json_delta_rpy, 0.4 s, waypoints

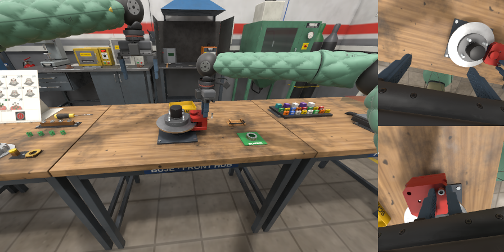R 720 -141 121, 0 0 -100, -100 -9 0, 20. L 750 124 288, 0 0 -100, 0 -100 0, 110. Base. Head -6 31. Camera 152 -9 410, 85 -9 -53, -10 -99 0

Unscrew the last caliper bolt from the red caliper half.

{"right": {"position": {"x": -0.3, "y": -0.1, "z": -0.6}, "rotation": {"roll": 0.0, "pitch": 0.0, "yaw": 0.3}, "grip": 0.00}, "left": {"position": {"x": -0.2, "y": 0.1, "z": 0.1}}}
